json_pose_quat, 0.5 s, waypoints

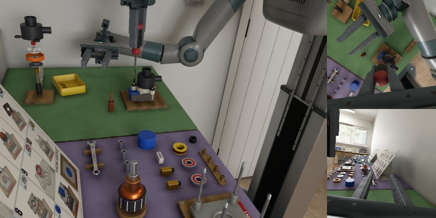R 655 -155 154, 26 97 0, 97 -26 0, 50. L 516 -180 216, 0 0 -100, -70 -71 0, 29. Base. Camera 734 712 484, -31 -82 -48, -95 30 10
{"right": {"position": [0.655, -0.155, 0.154], "rotation": [0.433, -0.561, -0.430, -0.559], "gripper": 0.050}, "left": {"position": [0.516, -0.180, 0.216], "rotation": [0.001, -0.926, 0.377, 0.001], "gripper": 0.029}, "base": [0.000, 0.000, 0.000]}

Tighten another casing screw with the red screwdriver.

{"right": {"rotation": [0.430, -0.564, -0.430, -0.558]}, "left": {"position": [0.515, -0.182, 0.212], "rotation": [0.002, -0.983, -0.184, 0.002], "gripper": 0.000}}
